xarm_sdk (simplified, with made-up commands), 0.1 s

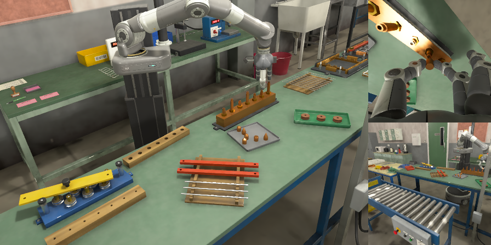R 111 668 135, -1 3 -100, -94 33 2, 13, tips 0 -19 175, 30 94 176, 0 17 177, -30 95 176. Base. Camera 1590 191 801, -87 2 -50, 7 99 -9
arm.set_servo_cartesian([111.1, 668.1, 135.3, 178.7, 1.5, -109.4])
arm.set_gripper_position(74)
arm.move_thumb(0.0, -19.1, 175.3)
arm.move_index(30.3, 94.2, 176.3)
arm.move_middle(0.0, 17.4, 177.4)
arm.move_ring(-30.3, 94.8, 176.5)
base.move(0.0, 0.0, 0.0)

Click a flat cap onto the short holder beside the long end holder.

arm.set_servo_cartesian([109.6, 662.0, 129.0, 178.8, 2.0, -109.4])
arm.set_gripper_position(1)
arm.move_thumb(0.0, 4.6, 164.9)
arm.move_index(30.3, 94.3, 176.2)
arm.move_middle(0.0, -22.0, 154.9)
arm.move_ring(-30.3, 94.7, 176.6)
